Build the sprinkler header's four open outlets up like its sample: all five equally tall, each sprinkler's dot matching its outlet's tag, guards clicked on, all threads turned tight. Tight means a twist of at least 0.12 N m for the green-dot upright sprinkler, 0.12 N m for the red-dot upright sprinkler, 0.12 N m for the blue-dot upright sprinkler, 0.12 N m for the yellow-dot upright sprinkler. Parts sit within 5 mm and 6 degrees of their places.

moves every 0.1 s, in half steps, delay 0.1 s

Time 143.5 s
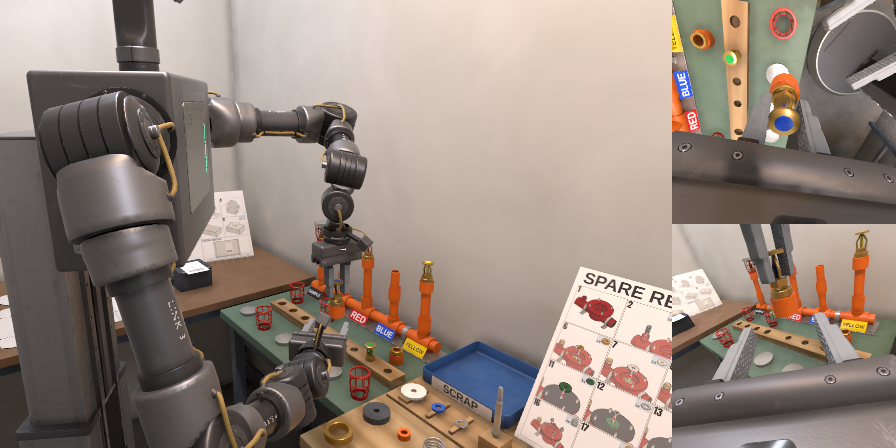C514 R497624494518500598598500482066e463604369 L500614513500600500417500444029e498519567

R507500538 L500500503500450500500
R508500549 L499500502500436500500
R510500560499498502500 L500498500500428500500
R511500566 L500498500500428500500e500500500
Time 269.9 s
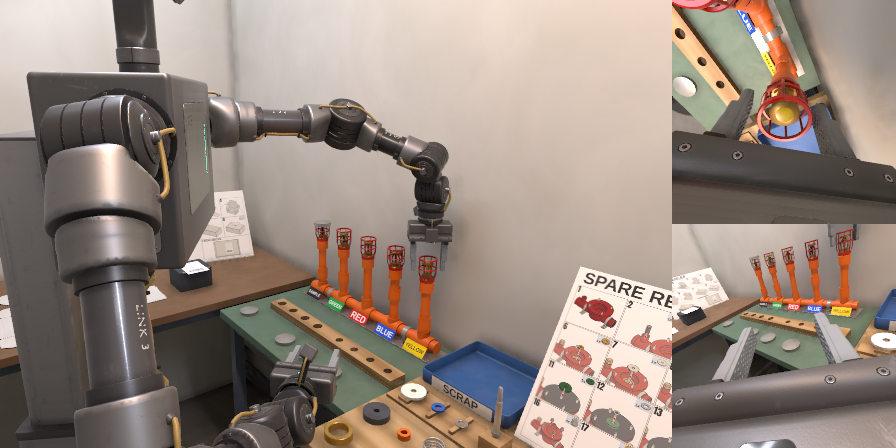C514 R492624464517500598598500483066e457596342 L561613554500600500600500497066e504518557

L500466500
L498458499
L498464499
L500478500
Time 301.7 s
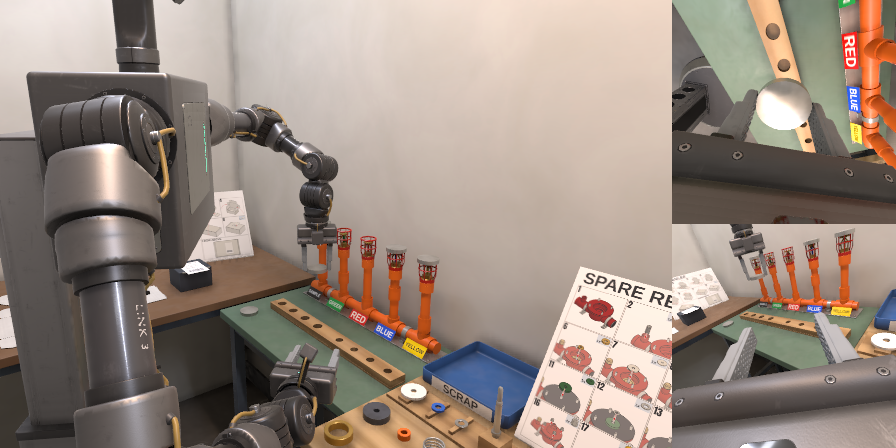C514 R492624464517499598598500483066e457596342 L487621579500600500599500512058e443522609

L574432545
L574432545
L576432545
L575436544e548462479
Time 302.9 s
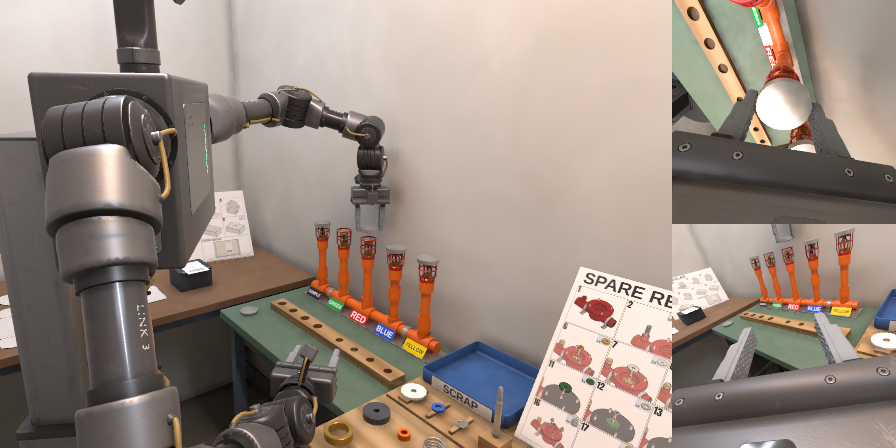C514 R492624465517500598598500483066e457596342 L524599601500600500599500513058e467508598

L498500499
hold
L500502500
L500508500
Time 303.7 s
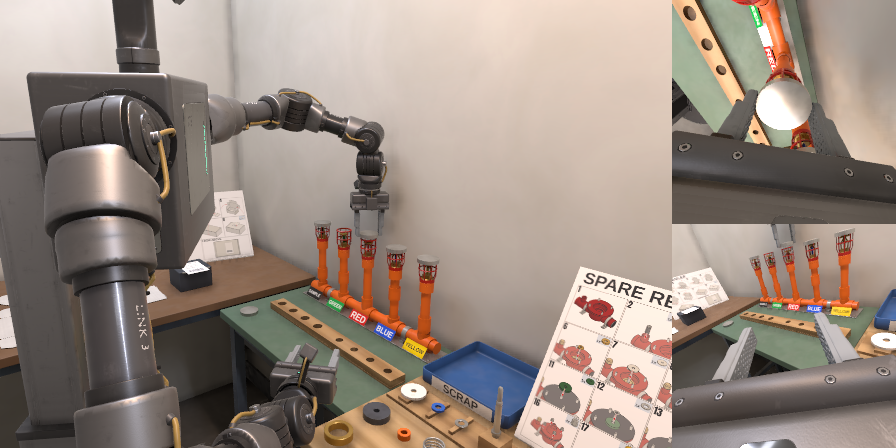C514 R492624464517500598598500483066e457596342 L524604601500600500599500513058e467510598

L500516500
L501508498
hold
hold
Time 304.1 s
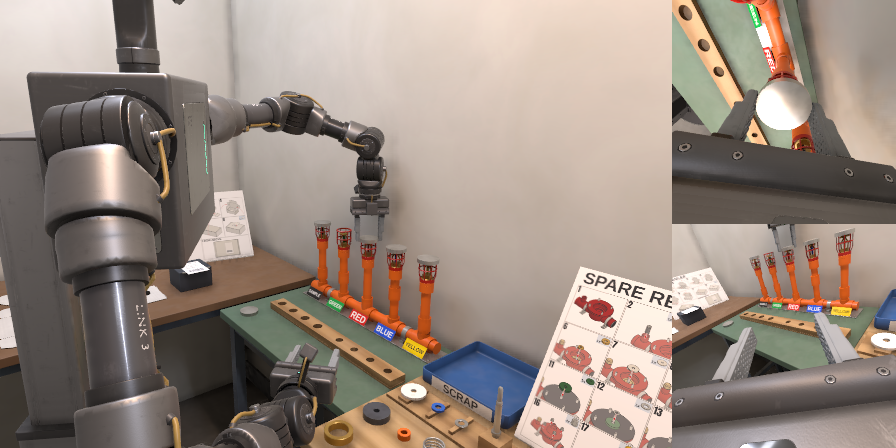C514 R492624464517500598598500483066e457596342 L524607601500600500599500513058e468512598

hold
L499502502500500500515
hold
hold
hold
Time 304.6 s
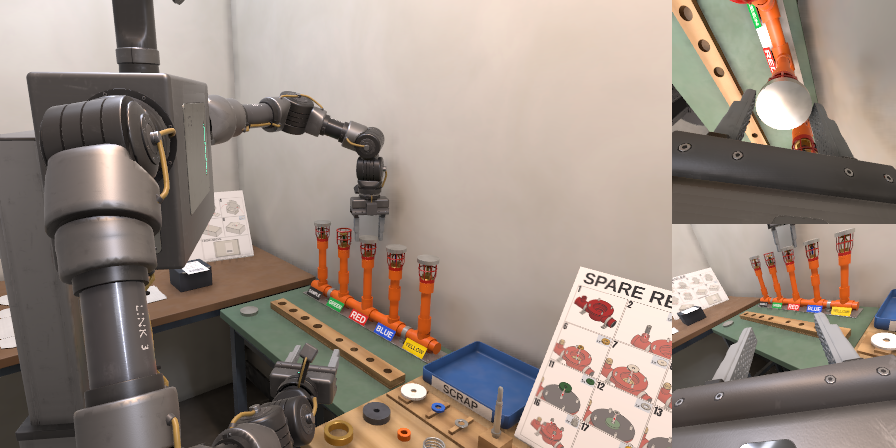C514 R492624464517500598598500483066e457596342 L524607601500600500599500513069e468512598

L500498500
L501488498
L498474499
L496450499500498500500
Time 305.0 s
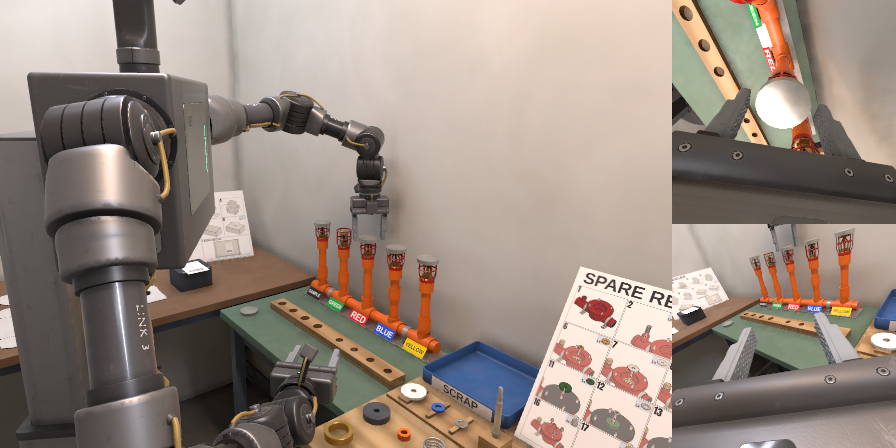C514 R492624465517500598598500483066e457596342 L524606601500600500599500513073e468512598

L494430501500496500500
L482426501500494500500
L463436502500494500500e461456516
L441470506499494502500e441472526
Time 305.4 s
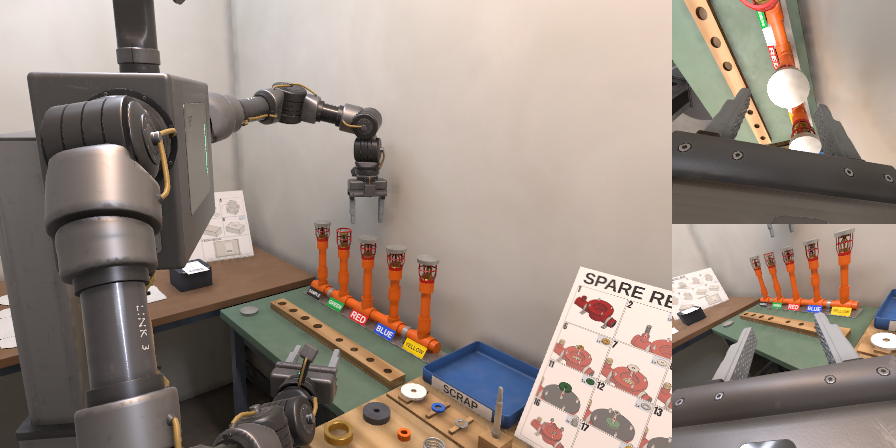C514 R492624464517500598598500483066e457596342 L521592601501600500599499516073e463506600

L423504510499492502500
L414536511500492500500
L416554509500492500500
L417566508499492502500
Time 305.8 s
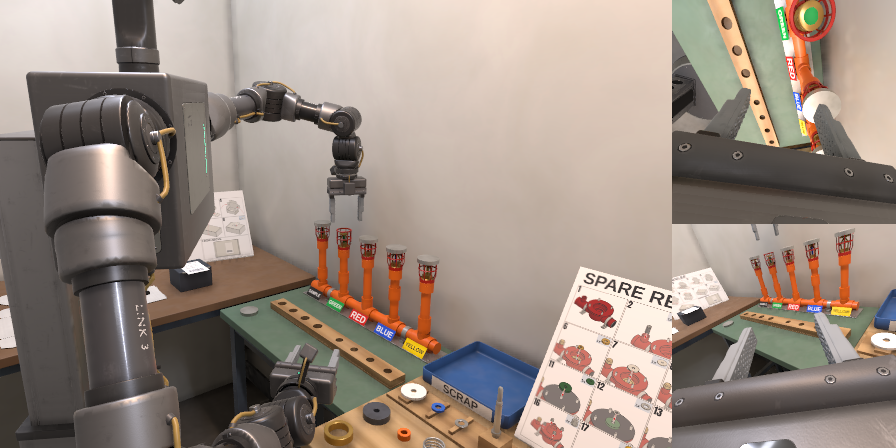C514 R492624464517500598598500483066e457596342 L504594603500600500598499522073e449505606

L420570507499492502500
L422568507500492500500
L420568507500492500500
L420570507500492500500
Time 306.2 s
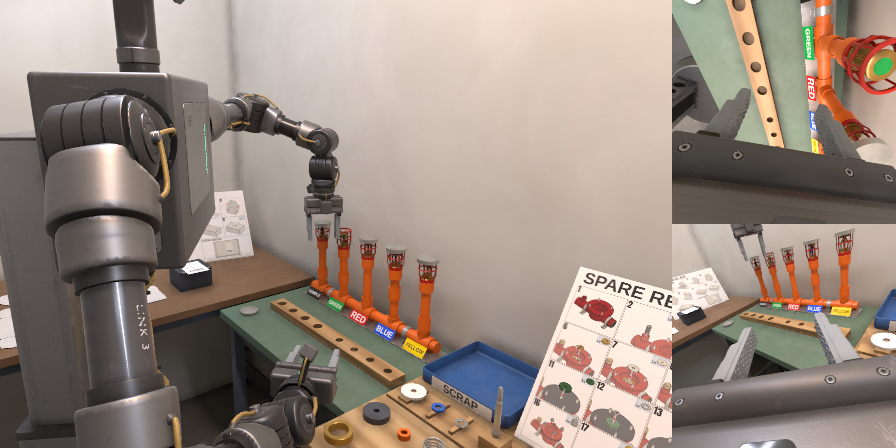C514 R492624464517500598598500483066e457596342 L487609605500600500596500528073e434513611

L421570508500492500503
L421570508500492500500
L421568508500492500500
L421568508500492500500
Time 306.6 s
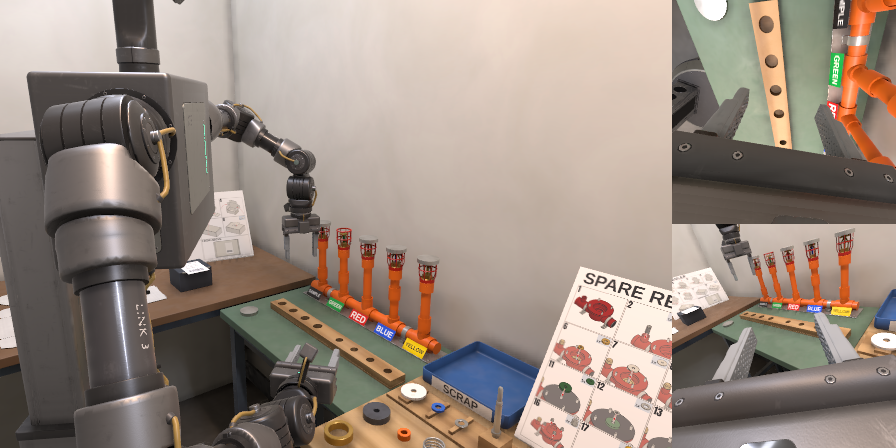C514 R492624465517500598598500483066e457596342 L469625606499600500594501534076e422519612

L420570507500492500500
L421568508500492497500
L420568507501492498500
L420568507500492500500
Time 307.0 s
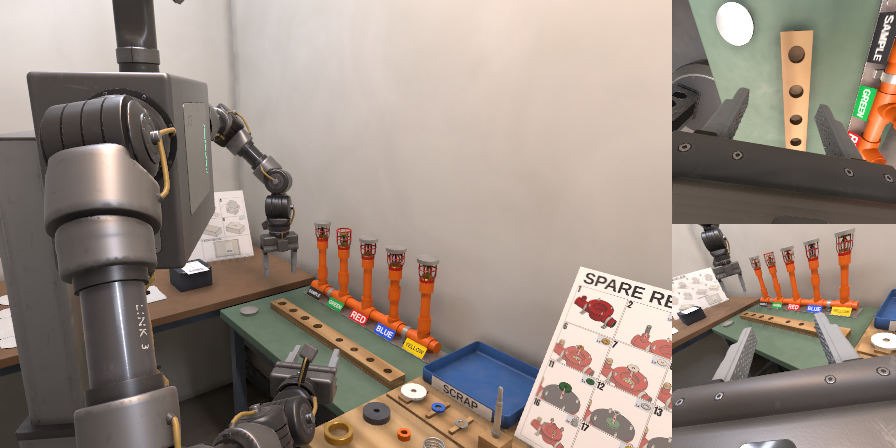C514 R492624464517500598598500483066e457596342 L452640608500600500592500539076e413522612

L424570508500494500500e497516498
Re501502498 L427570508500494500500e500526497
L432564507500492500500
L435564506500492500500
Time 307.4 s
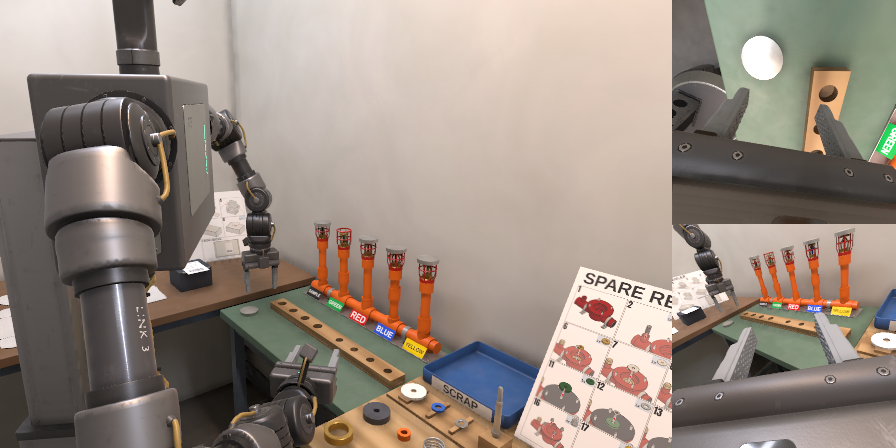C514 R492624464517500598598500483066e457596342 L437654610500600500590500544076e412526612

L452552504500494500500
L473534502
L484520501
L493510500
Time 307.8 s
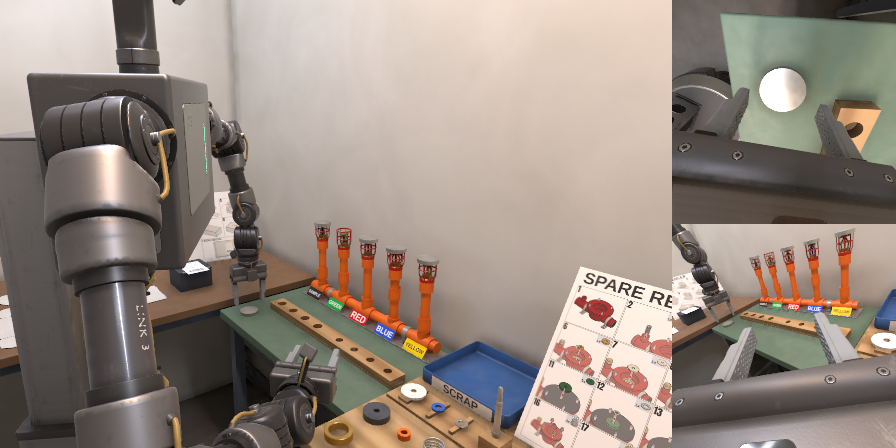C514 R492624465517500598598500483066e458596342 L428664611500600500588500547076e416532611

hold
hold
hold
L500506500
L500516500
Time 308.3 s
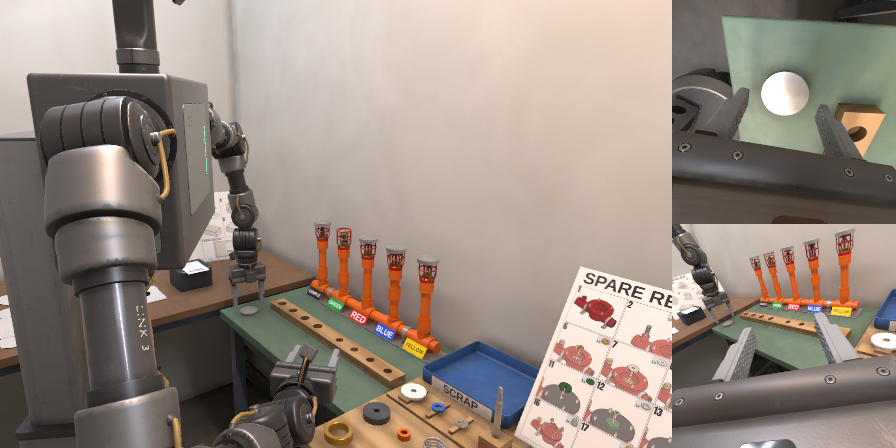C514 R492624464517500598598500483066e457596342 L427665611500600500588500547076e416533611

L500528500e509526494
L502532501
L498526499
L501516498500500497500
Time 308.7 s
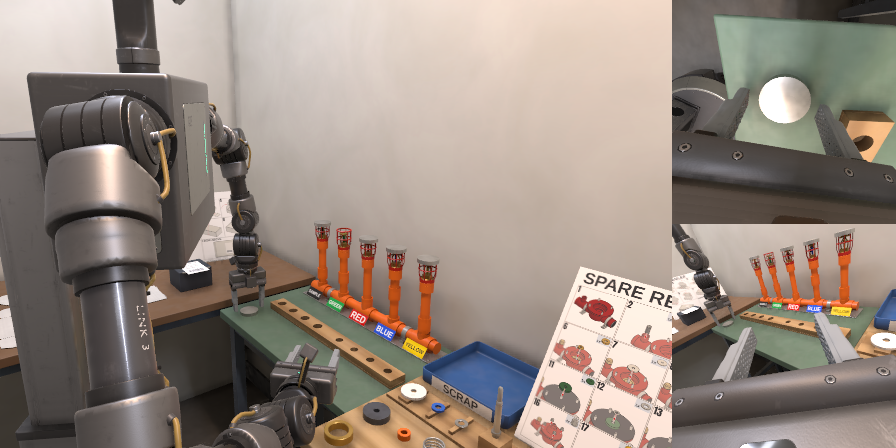C514 R492624464517500598598500483066e457596342 L427670611499600500588501547076e418538610

L500508500
hold
hold
L500498500500500500460
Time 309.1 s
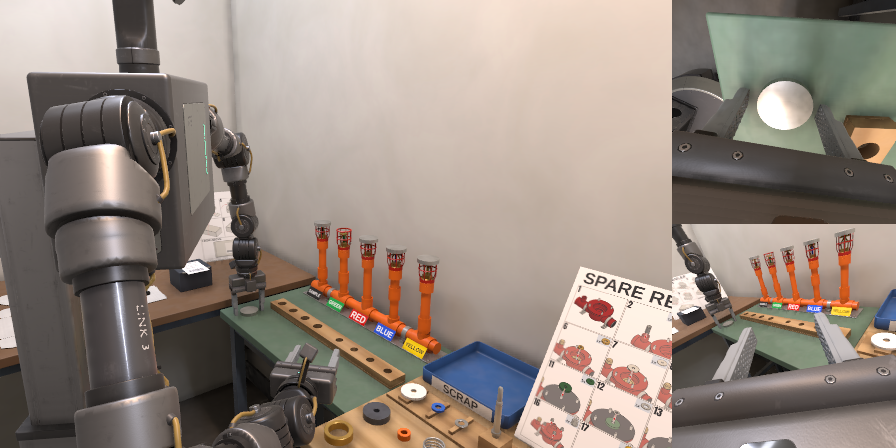C514 R492624464517500598598500483066e457596342 L427673611501600500588500547076e419540610

L500500500500500500460
L500500500500500500460
L500500500500500500460
L500500500500500500490
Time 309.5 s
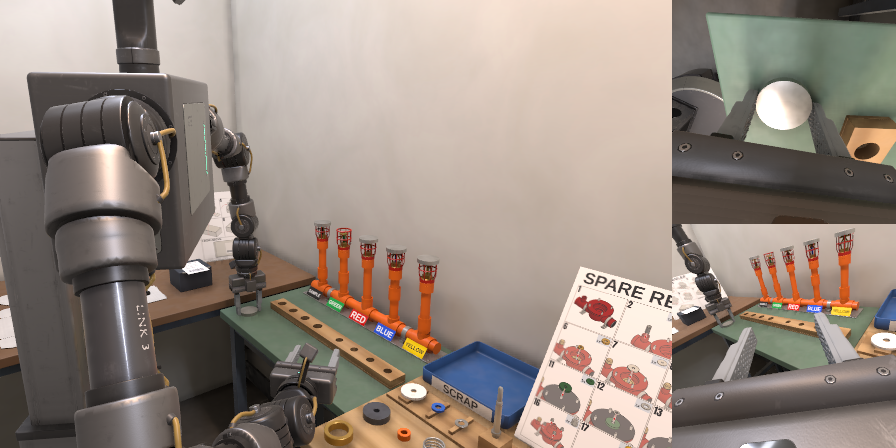C514 R492624465517500598598500483066e457596342 L427673611500600500588500547058e419540610

L500500500500500500490
L500498500500500500490
hold
L500500500
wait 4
L500488500
L500472500
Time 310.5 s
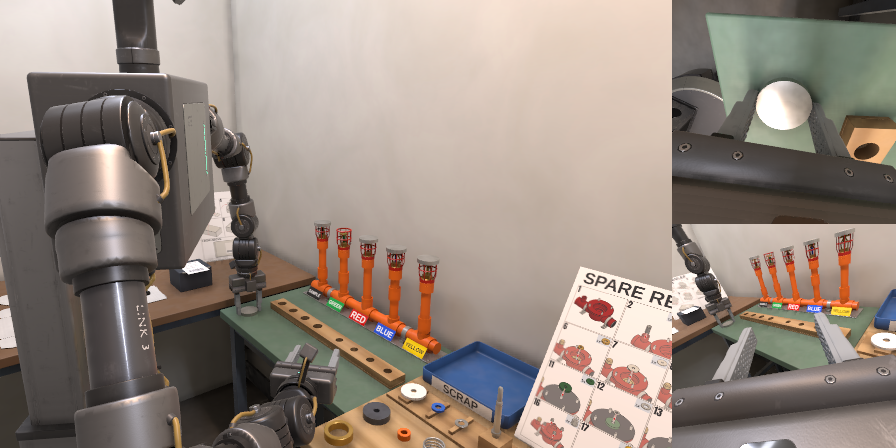C514 R492624464517500598598500483066e457596342 L427672611500600500588500547058e419540610

L503450500
L507430500
L519412502500502500500
L529402504
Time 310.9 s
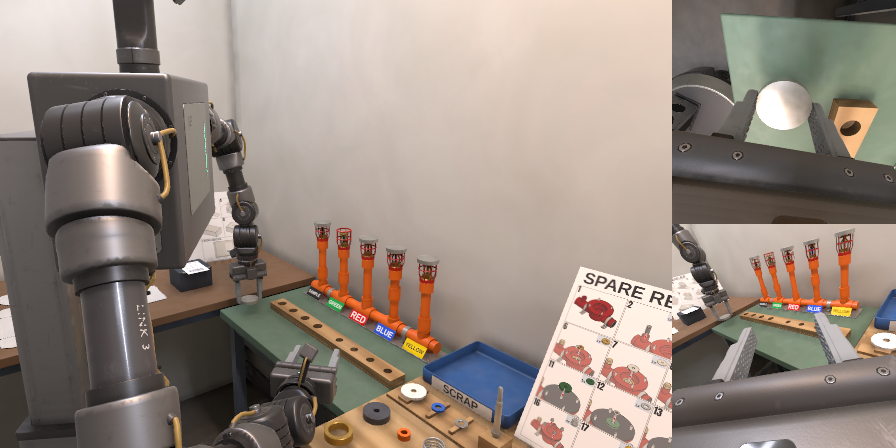C514 R492624465517500598598500483066e457596342 L429660611501600500588500547058e414531611

L540406507499502502500
L550408510499504502500
L562416511
L569420512500502500500
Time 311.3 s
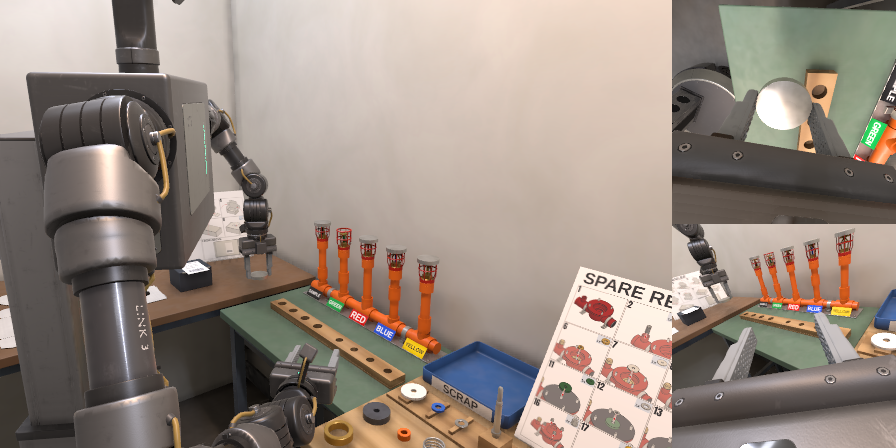C514 R492624464517499598598500483066e457596342 L438639613500600500589500545058e403519612

L576426512500502500500
L582432514
L586436515499502502500
L586438515499504502500
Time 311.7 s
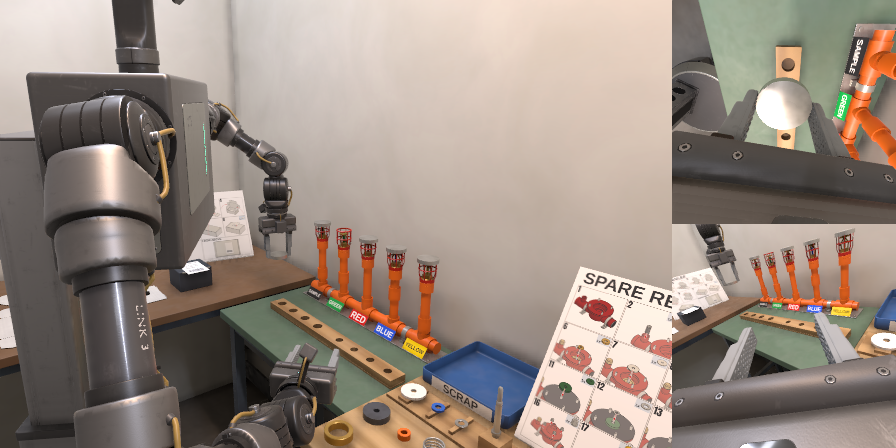C514 R492624464517499598598500483066e457596342 L454624616501600500590500544058e404518612

L586438515
L586438515502502501500
L585438514
L584440515500502500500e568500499
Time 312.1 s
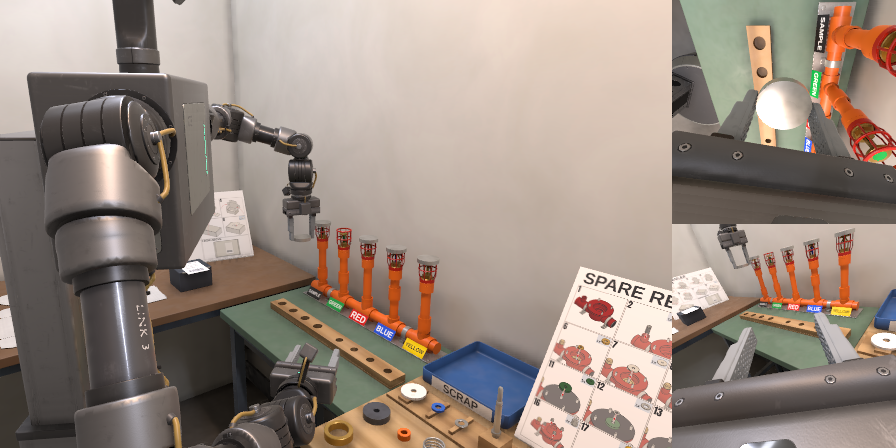C514 R492624465517500598598500483066e457596342 L473610619500600500591500542058e415520613

L586442515500504500500e581492496
L588444513e586476492
L585456514502502501500e588466486
L581466516e586462482
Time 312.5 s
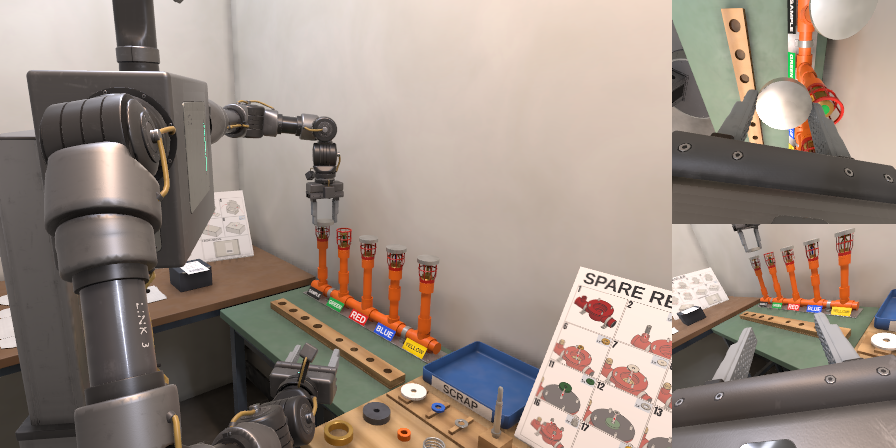C514 R492624465517500598598500483066e457596342 L492598622500600499592500540058e432518611

L563492512501502498500e567472480
L544514508e552488481
L524522505e531500488
L509520502e511502496
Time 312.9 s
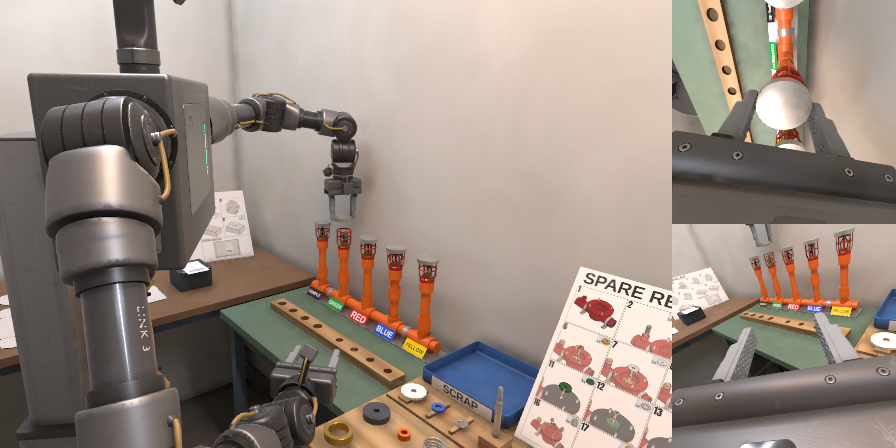C514 R492624464517500598598500483066e457596342 L504597625500600500592500539058e448513607

Re496502502 L500512500500502500500
hold
hold
hold
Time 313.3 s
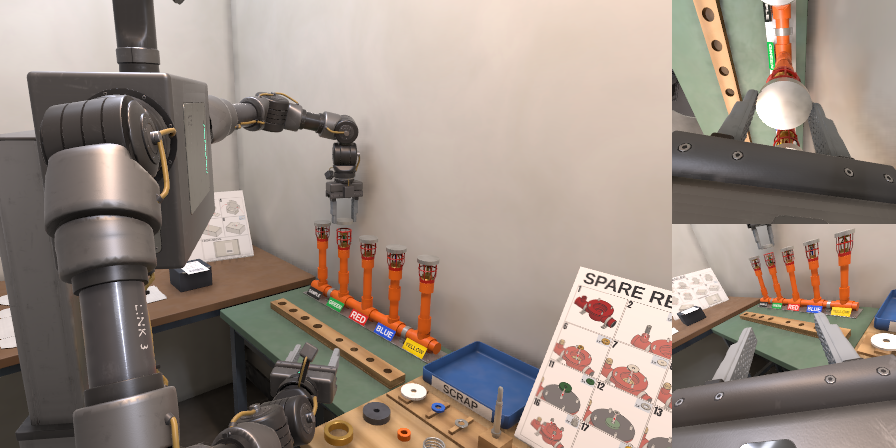C514 R492624465517500598598500483066e457596342 L505599625500600500592500538058e450512607

L501508498
L501520498
L500528497
L500530497
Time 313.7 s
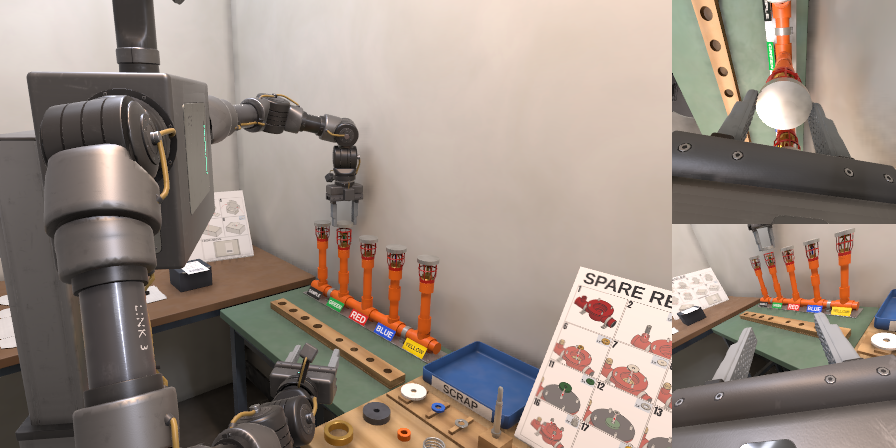C514 R492624465517500598598500483066e457596342 L505602625500600500592500538058e450513607

L501524498
L500516500
L500508500
hold
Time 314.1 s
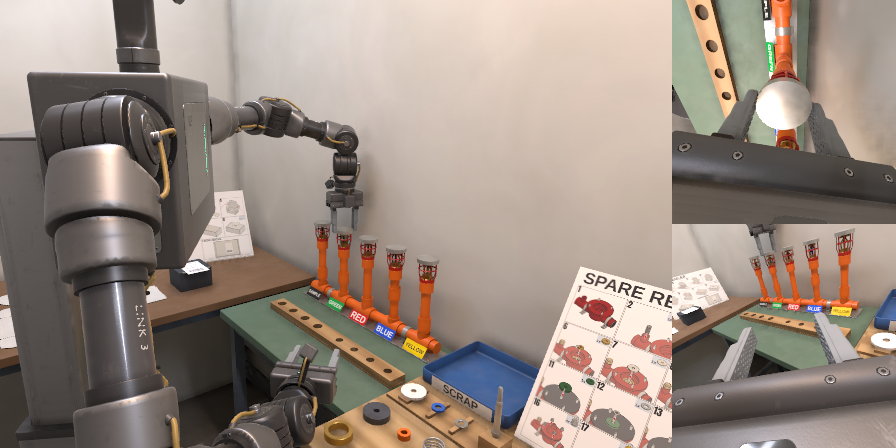C514 R492624464517500598598500483066e457596342 L505607624500600500592500538058e451515606

hold
L500500500500500500515
hold
hold
hold
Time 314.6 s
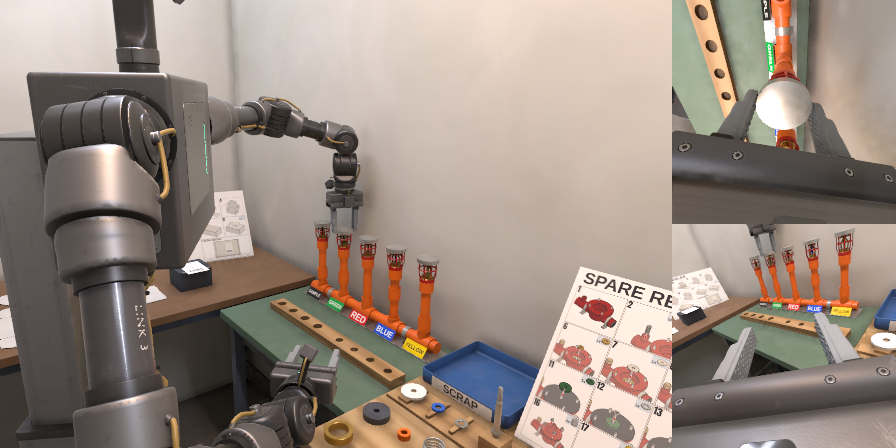C514 R492624464517500598598500483066e457596342 L505607624500600500592500538065e451516606

hold
hold
L500494500
L500486500
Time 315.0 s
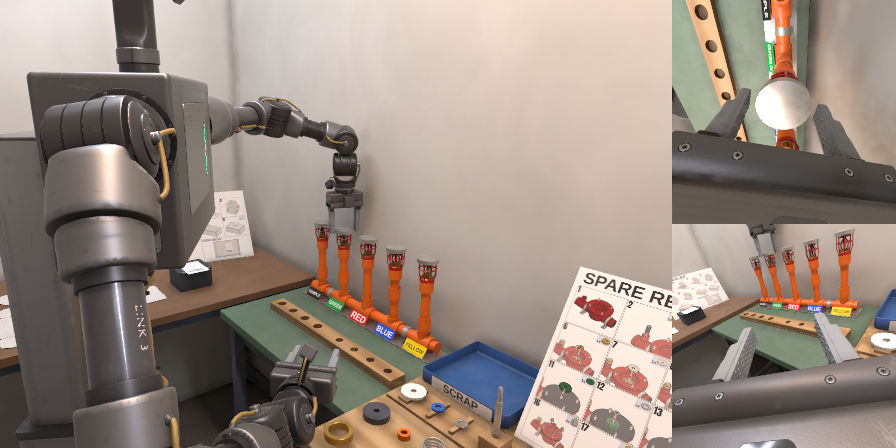C514 R492624464517500598598500483066e457596342 L505607624500600500592500538073e451516606

L498468499500500500505e493478502
L496448495e488460503
L490432480500500500516e475460506
L480426457e464458508
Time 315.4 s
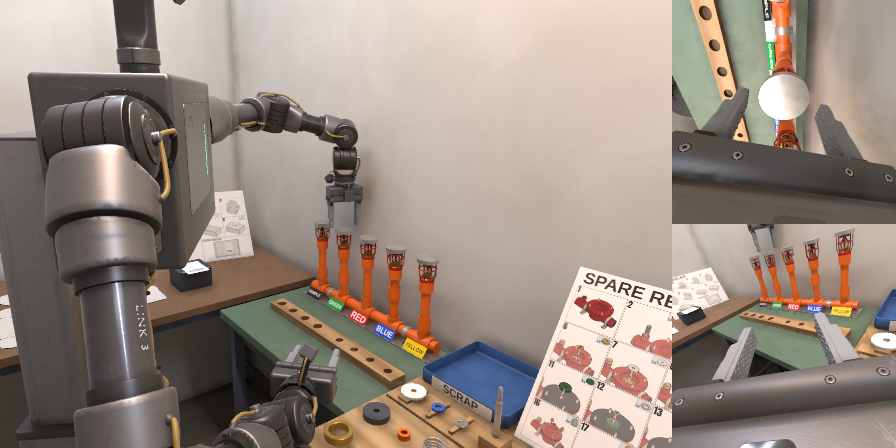C514 R492624465517500598598500483066e457596342 L505600624500600500592500538078e450511607

L471436438500500500510e454468511
L464452425e454484511
L463466420499500502509e461490508
L463476420e468490506
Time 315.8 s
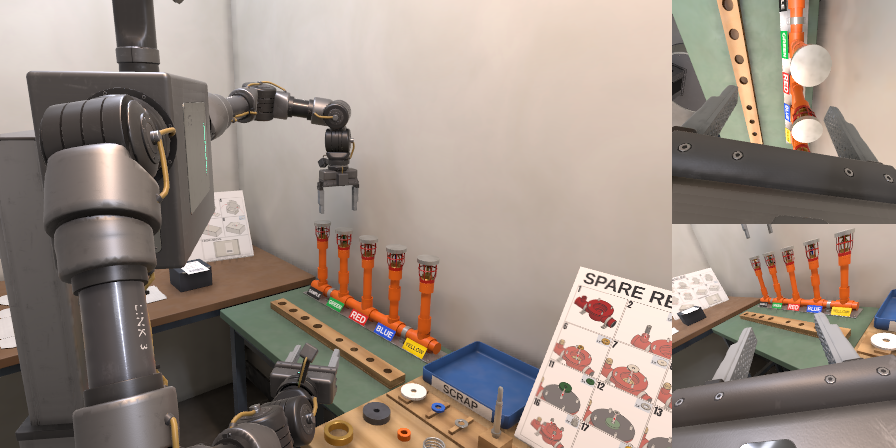C514 R492624464517499598598500483066e457596342 L499587612501600500592499538099e440505609

L468486429e478490503
L474494441e486496502
L480502457e492500501
L489508474
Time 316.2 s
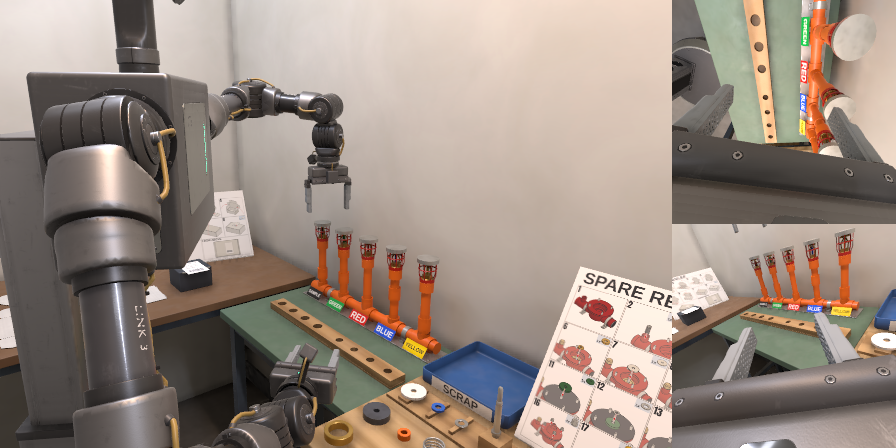C514 R492624464517499598598500483066e457596342 L492583597500600500592500538108e435503610

L496510489
L500506497500500500500
hold
hold
